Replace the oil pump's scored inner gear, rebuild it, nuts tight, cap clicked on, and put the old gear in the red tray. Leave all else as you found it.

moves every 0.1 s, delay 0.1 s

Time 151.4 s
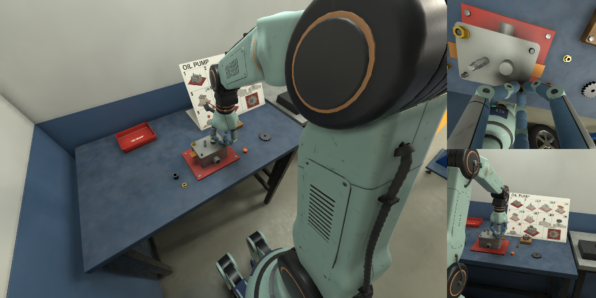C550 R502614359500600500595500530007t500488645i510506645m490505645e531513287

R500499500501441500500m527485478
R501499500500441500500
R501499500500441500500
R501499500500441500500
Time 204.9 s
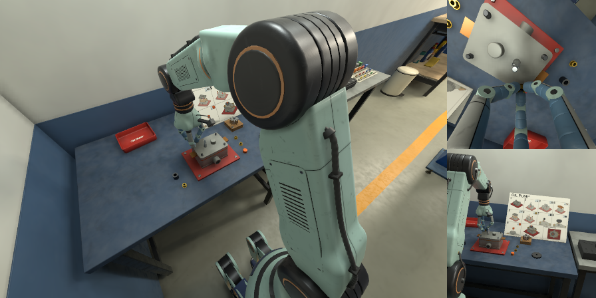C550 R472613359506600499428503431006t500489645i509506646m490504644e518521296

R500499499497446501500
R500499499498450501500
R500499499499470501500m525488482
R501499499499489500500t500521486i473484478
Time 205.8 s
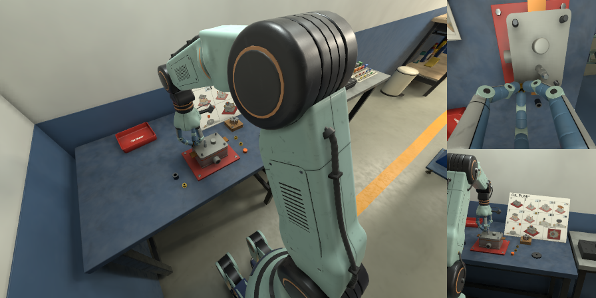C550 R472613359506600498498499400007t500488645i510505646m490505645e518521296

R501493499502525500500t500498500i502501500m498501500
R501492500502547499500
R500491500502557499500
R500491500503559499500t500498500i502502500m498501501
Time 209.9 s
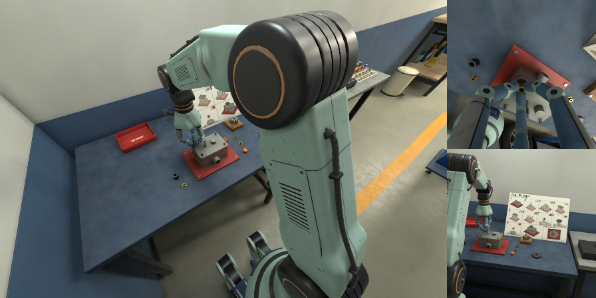C550 R472613359506600499573496568009t500487646i511507647m490505646e518520296

R500500499497444501500
R500499499497444501500
R500499499497444501500
R500498499497444501500
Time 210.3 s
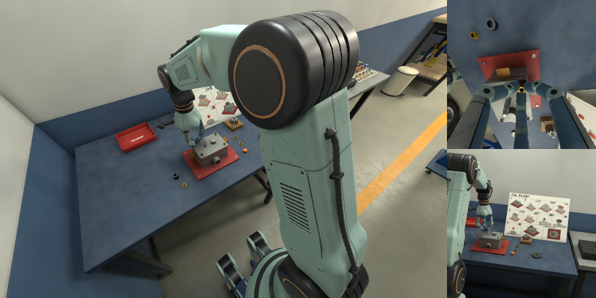C550 R472613359506600499498501600009t500487646i510507647m490506646e518520296

R500498499497444501500
R500498500497443500500
R500499500497444500500
R500500500497444501500
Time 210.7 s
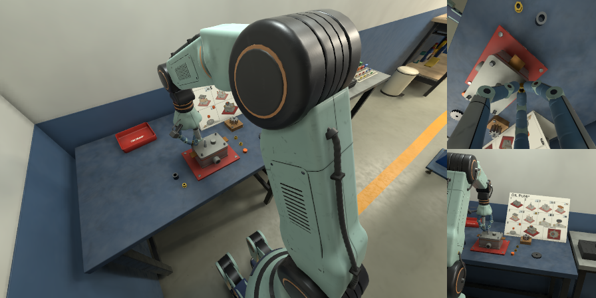C550 R472612359506600499424505564008t500488646i511506647m490506646e518520296

R500500500497444501500
R500500500497444501500
R500500500497444501500
R500500500497444501500
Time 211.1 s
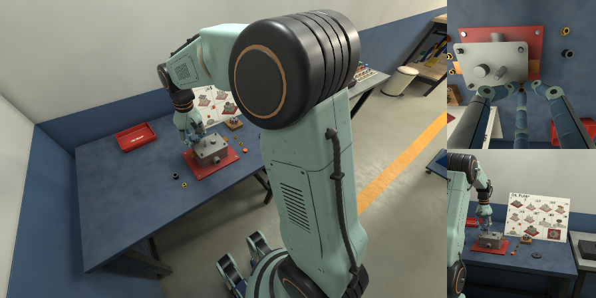C550 R472612359506600499401505485008t500488646i511506647m490506646e518520296

R500500500497444501500
R500500500498444501500i487494493m510494494
R500500500498444501500
R500500500497444501500
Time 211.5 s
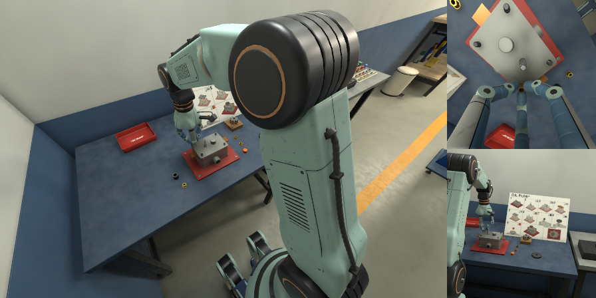C550 R472612359506600498437502422008t500488646i511506647m490506646e518520296

R500500500497448500500
R500500500499467500500
hold
Rt500506497i489496494m508495495
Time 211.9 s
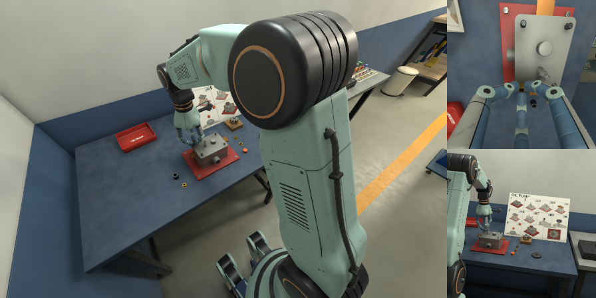C550 R472612359506600499512498401008t500488646i510507647m490506646e518520296

Rt500504498i491497495m507496496
hold
R500498500i491496496
R500495500
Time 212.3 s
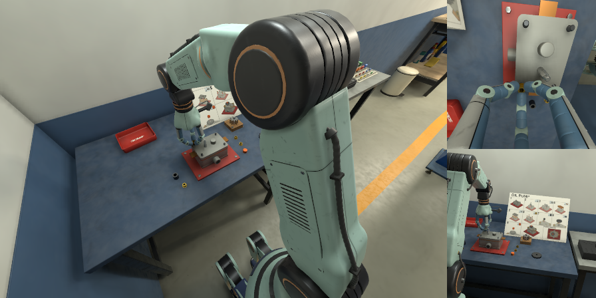C550 R472612359506600499513498401009t500487646i510507646m490506646e518520296

R500492500
R499489499500502500500
R491488494500512501500
R482490487501525501500
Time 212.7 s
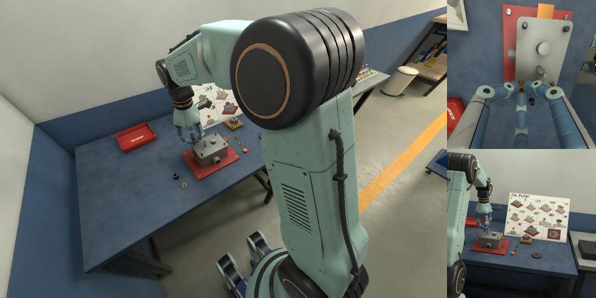C550 R472610359506600499513498401009t500487646i510507647m490506646e519520295

R474500481501534501500
R469513478501539501500t499506497i489495494m509495495
R471526480501542501500t499507497i488495494m510494495
R476535483502543501500t499508496i488494493m510494494
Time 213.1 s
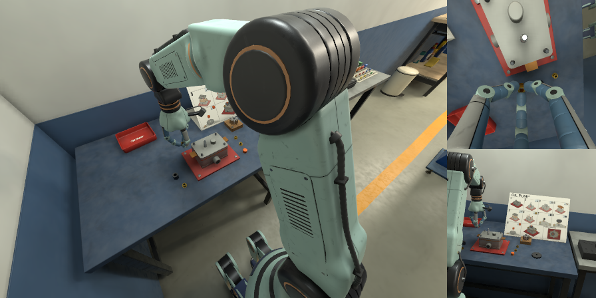C550 R462609351504600499466500406009t500487646i510507647m490506646e516520293

R481538486501543502500
R484535488501541502500m511495494
R487529490500534502500
R491523493500524502500
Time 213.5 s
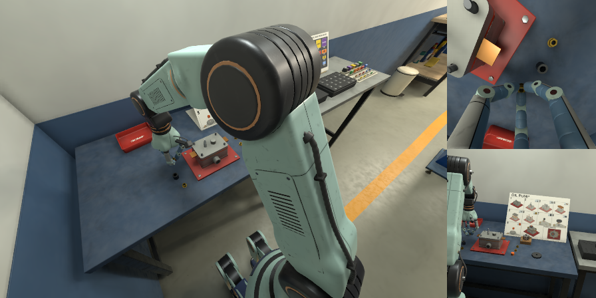C550 R452625345502600500417501445008t500488646i510507647m490506646e510523295

R496517496500512501500
R499513498t499506498i490495495m508496496
R500508500t499504498i492496496m507497497
R500504501t499505498m508496496
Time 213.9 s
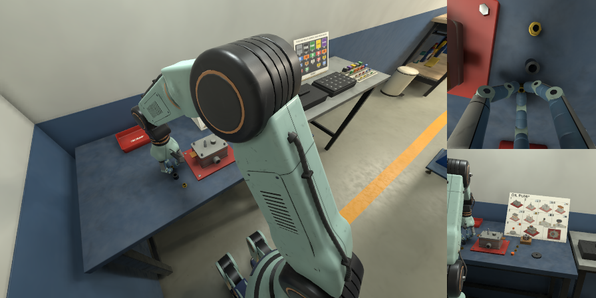C550 R450633343500600500406500465009t500487646i510507647m490506646e507526296

R500502500t499505498
Rt499506497i490496495m509495495
Rt499507497i489495495m510495494
Rt499508497i488495494m511494494
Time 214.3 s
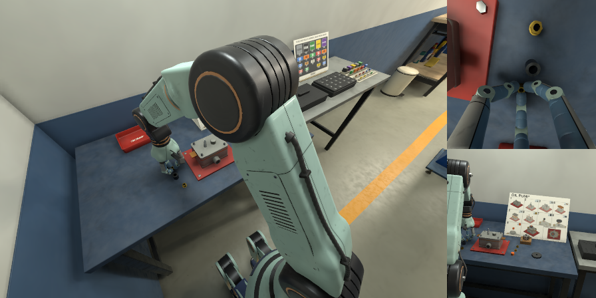C550 R450634343500600500407500465009t500487646i510507647m489506646e507526297

Rt499508496
Rt499508496
Rt499507496m510495494
hold
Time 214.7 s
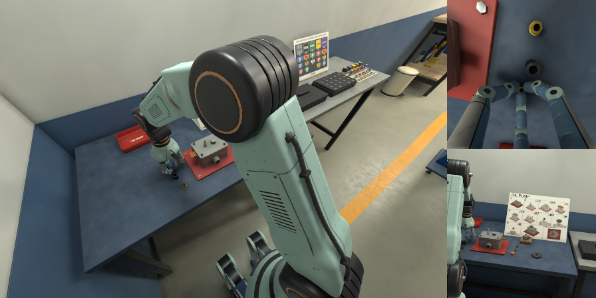C550 R450634343500600500407500464008t500488646i510507646m490506646e507526297

Rt499506498i491496496m508496496
Rt500502499i497499499m503499499
R500501501t500499500i501501500m499501500
Rt500497500i503502500m497501500
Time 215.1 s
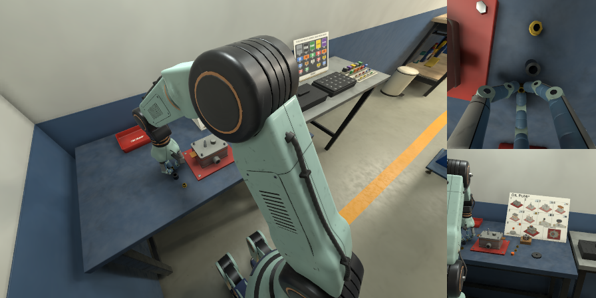C550 R450634343500600500407500464009t500487646i510507647m489506646e507526297

R500501500t500495500i504503500m496502500
Rt500488500i512506500m490506500
Rt500487500i513506500m489507500
Rt500488500i512505500m490507500
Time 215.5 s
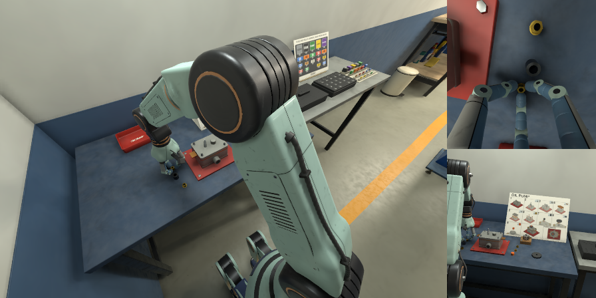C550 R450634343500600500407500464020t500482646i514510646m485508646e507526297

R500500500i508504500m493505500
R500498500t500499501i501500501m498502501
R500495500t500502500i496498499m504498499
R500491500t500507498i490494497m509494497
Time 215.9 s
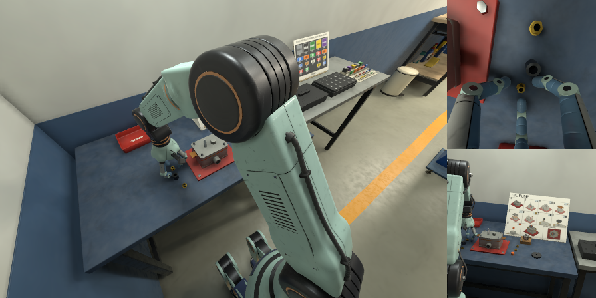C550 R450634343500600500407500464043t500471646i526515646m475515646e507526297

R501487500500502500500t500503500i497499500m503498500
R504481502500512500500i499500500
R510474505500524500500t500503499i496498499m503498499
R516465508500533500500t500499500i500500501m500500501
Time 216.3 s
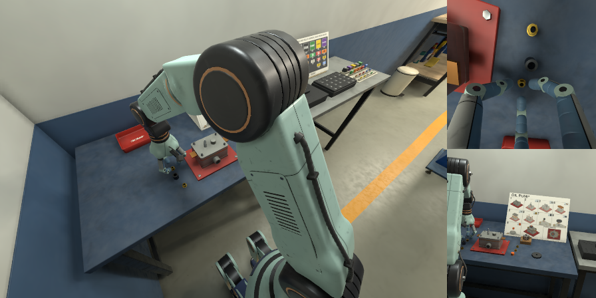C550 R451628343500600500404500472032t500475646i520512645m480512646e509524295

R521457510500537500500t500503499i496498499m504498499
R526456512499539499500t500499501i501500501m499500501
R531461514499540499500t500503500i496498499m504498499
R537471517499540500500t500499501i504502501m497502501
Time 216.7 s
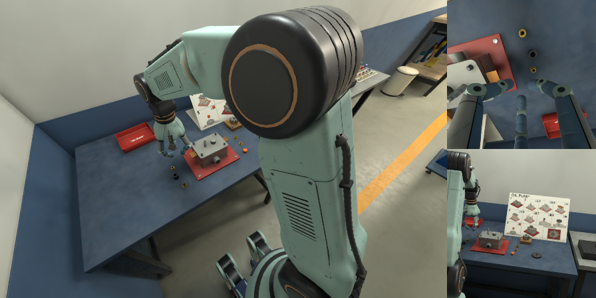C550 R460610348500600500403500525027t500477645i517510645m482510645e518518291

R543480519500540500500i504502501
R546488521500539499500t500498501
R546494520499539499500i502501501m498501501
R537501517499539499500
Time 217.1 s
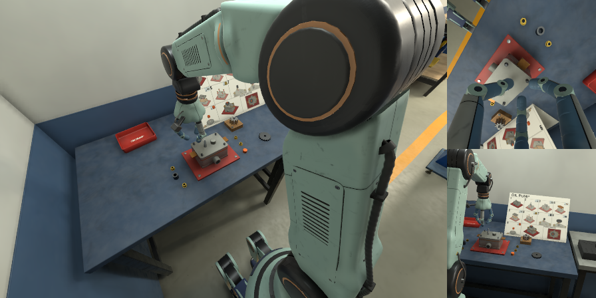C550 R478601355499600500435499576031t500476646i520512646m480512646e526514288

R526506512500538499500
R516508507500531499500
R509507504500522499500
R504504502500511500500
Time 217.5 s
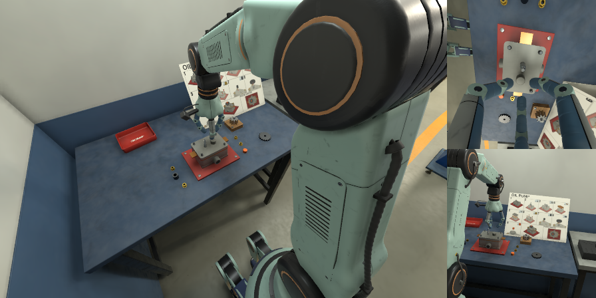C550 R490602361500600500484500599033t500476647i521512647m479512647e529514288

hold
hold
R500500500501500499500
hold
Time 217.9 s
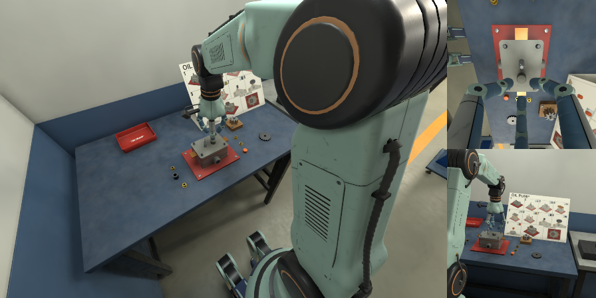C550 R491603361499600500494500600033t500476647i521512647m479512647e529514289

R500500500500500500500
hold
hold
R499505500
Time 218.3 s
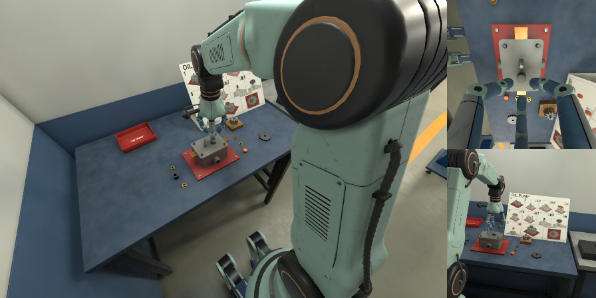C550 R491603361500600500494500600033t500476647i521512647m479512647e529514288

R499510500
R500516499
R500519499
R500517500
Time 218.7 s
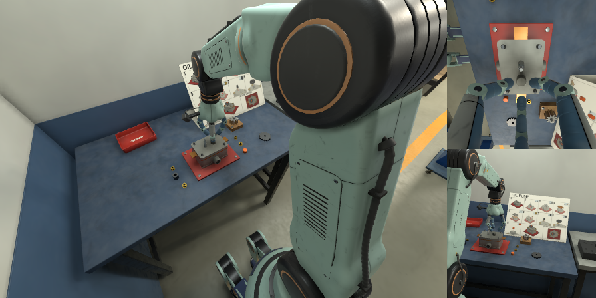C550 R491608361500600500494500600033t500476647i521512647m479512647e528515290

R500513500
R500509500
R500505500
hold
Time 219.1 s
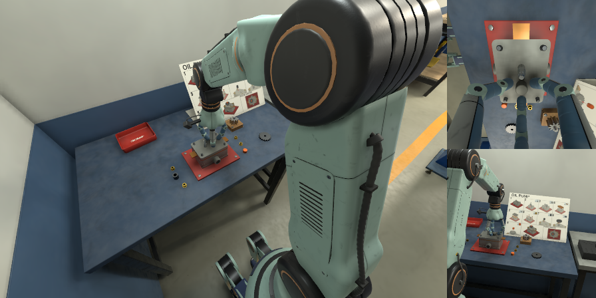C550 R491614361500600500494500600033t500476647i521512647m479512647e527516291

hold
R500500500
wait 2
Rt500505500i496498500m505497500
hold
Rt500505500i495497500m505497500
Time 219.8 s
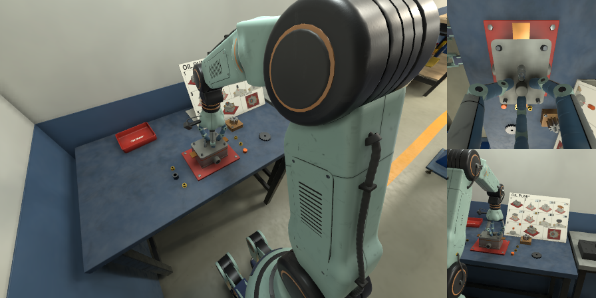C550 R491614361500600500494500600028t500478647i520511647m481511647e527516292

Rt500505500i495497500m505497500
Rt500505500i495497500m505497500
Rt500505500i495497500m503498500
Rt500504498i495497497m506496497
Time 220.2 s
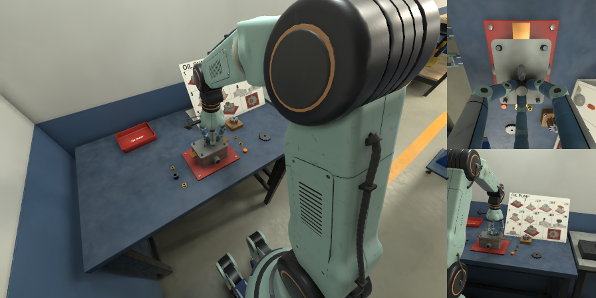C550 R491614361500600500494500600019t500483647i515509648m485509648e527516292

Rt500510494i487492491m514492491
Rt500516491i479488486m522487486
Rt500517491i478488486m522487485
R500498500
R500496500
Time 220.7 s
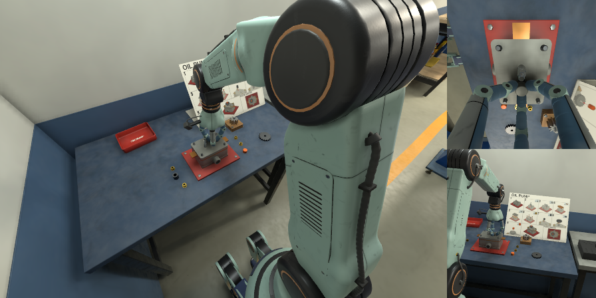C550 R491614361500600500494500600016t500484646i514508646m487508646e527516292

R500493500
R500489500
R500484500
R500479500
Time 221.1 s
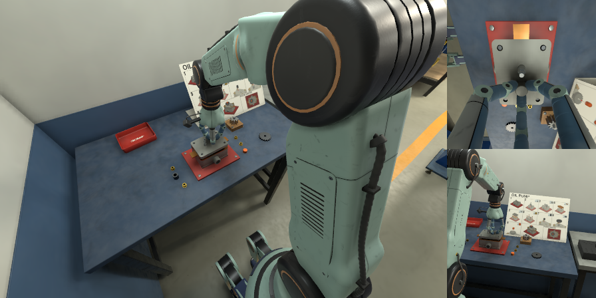C550 R491611361500600500494500600016t500484646i514508646m487508646e527515291

R500477500
R500477500
R500478500
R500478500
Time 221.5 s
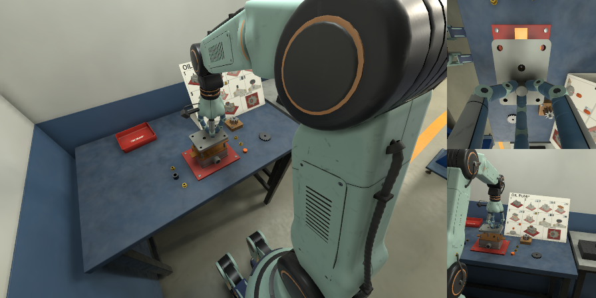C550 R491601361500600500494500600016t500484646i514508646m487508646e529514288

R494481496
R485488488
R476494480
R468497472
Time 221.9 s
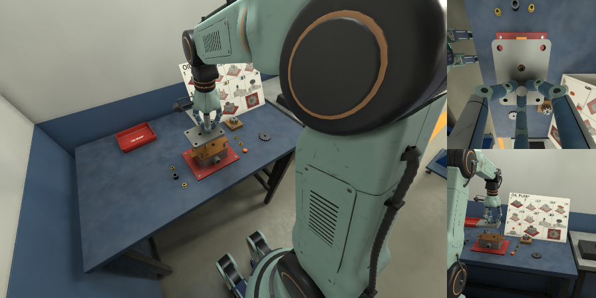C550 R488595359500600500494500600016t500484646i514508646m487508646e529513286

R463498468
R461499467
R460503467499499501500
R461508467
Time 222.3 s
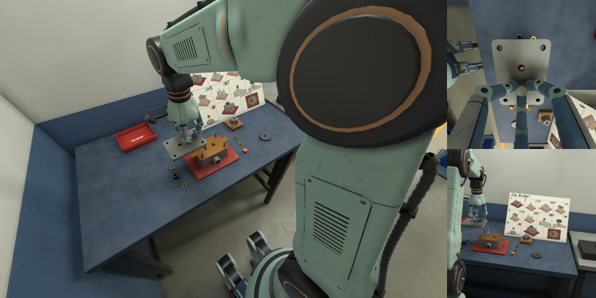C550 R471595344500600501494499600016t500484646i514508646m487508646e528512282

R463514469
R465521470
R468527472
R471532475
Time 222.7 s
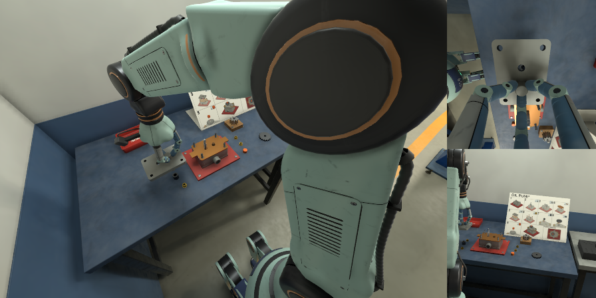C550 R455603331500600501493499600016t500484646i514508646m487508646e522514283

R475535478
R479534482
R483531485
R487526489
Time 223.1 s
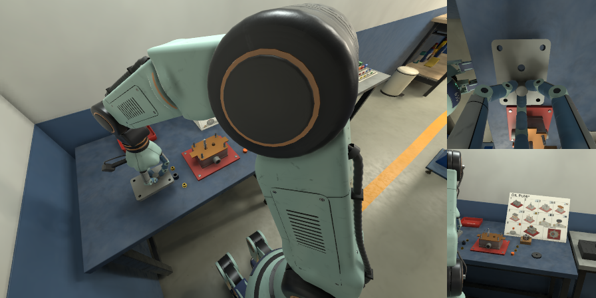C550 R444618322500600500493500600016t500484646i514508646m487508646e514517285

R492521493500501500500
R497518497
R500515499
R501511500
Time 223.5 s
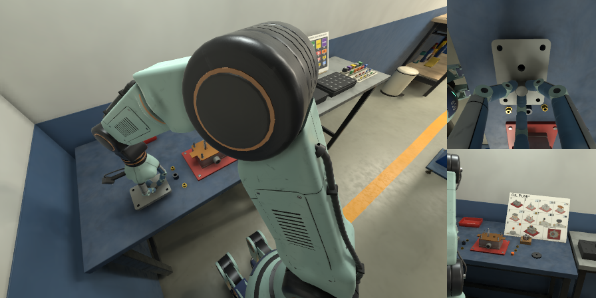C550 R441627319500600500494500600016t500484646i514508646m487508646e508521286

R500507500t500517491i479488487m520488487
R500504500
hold
hold
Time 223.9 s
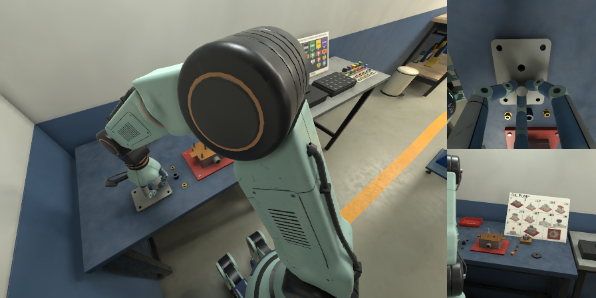C550 R441630319500600500494500600016t500484646i514508646m487508646e507522287

hold
R500500500
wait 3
Rt500493499i505503499m495503499
Rt500494498i509505502m493504501
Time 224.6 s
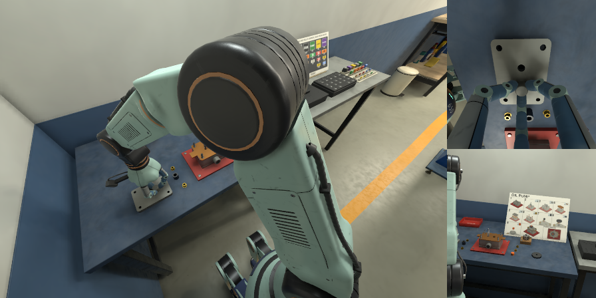C550 R441630319500600500494500600016t500484646i514508646m487508646e507522287

Rt500494498i511506504m489506504
R500500500t500492499i511506503m489506503
R500501500t500487502i511507503m489507503
R500500500t500485502i511507502m489507502
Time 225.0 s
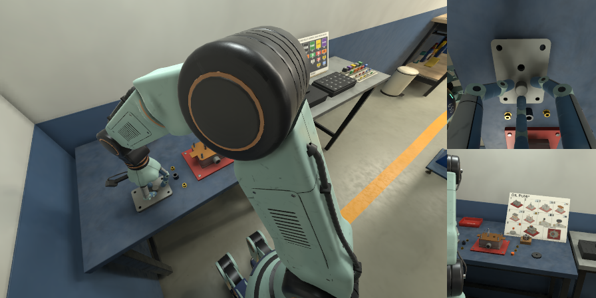C550 R441630319500600500494500600035t500476644i524513649m477513649e507522287

Rt500487502i511507502m489507502
Ri511507501m489507501
Ri511507501m488507501
Ri512507500m488506500
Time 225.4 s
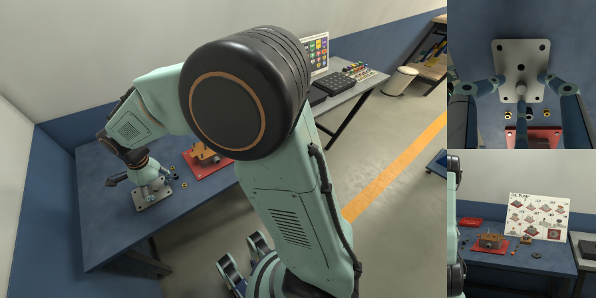C550 R441630319500600501494499600063t500460646i535520651m467520650e507521287

Ri512506500m488506500
R500503500i512506499m488506499
Ri512506499m488507499
Ri512507498m488507498
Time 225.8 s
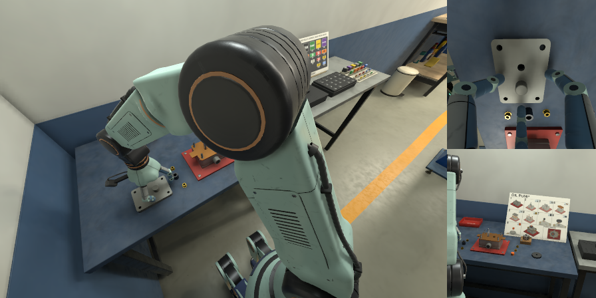C550 R441630319500600501494499600082t500459646i546527651m454526651e507522287

R500499500i512507497m489507497
R500497500i511507497m490506497
R500494500i508505498m493505498
R500489500i506504498m495503499
